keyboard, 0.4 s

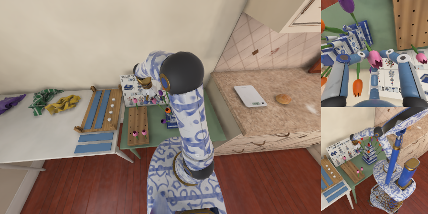R -41 573 447, 21 98 4, -76 14 64, 29, tips 0 -23 146, 19 11 146, -20 11 146. Base. Camera 866, 0 82 57, 100 0 0

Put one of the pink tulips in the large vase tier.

> d2 f4 s2 x15
